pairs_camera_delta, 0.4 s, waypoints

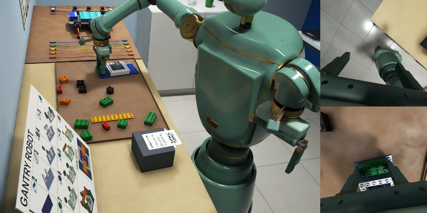R -278 -181 1465, -11 82 57, -41 -55 72, 63. L 267 116 768, -9 82 57, -65 -48 59, 110. Base. Camera 1563, 9 -82 -57

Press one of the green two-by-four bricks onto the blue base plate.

R: position x=+0 y=+6 z=+4 rotation rx=-0.4 ry=-0.2 rz=-1.0 grip=-10 | L: position x=-2 y=+0 z=+0 rotation rx=+0.0 ry=+0.1 rz=-0.1 | base forward=+0 left=+0 turn_left=+0.0
